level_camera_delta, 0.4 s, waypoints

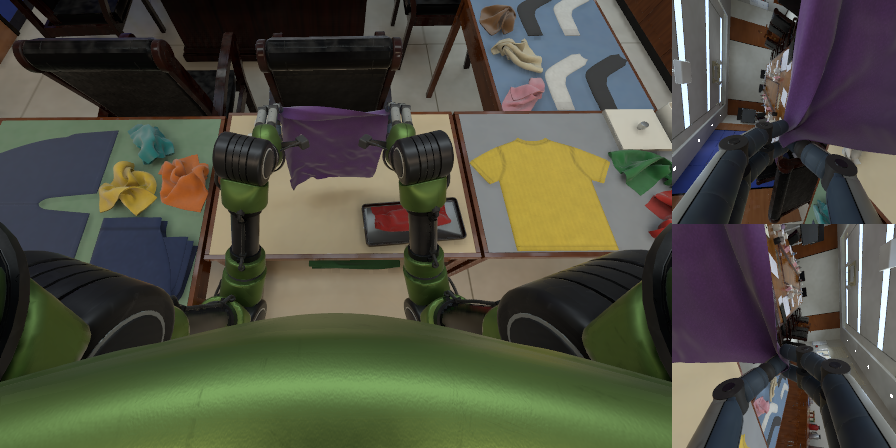R 129 479 454, 0 22 98, 9 -97 22, 0, tips 0 -5 146, 12 4 147, -12 3 147. L -137 480 452, 0 22 98, 9 97 -22, 0, tips 0 6 146, 12 -4 148, -12 -1 147. Base. Head 0 69. Camera 1638, 0 93 36, 100 0 0

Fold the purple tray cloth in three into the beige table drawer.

R501497499501500500500t500516492i500487494m500489495 L499497500501500500500t500486493i500513494m500511494
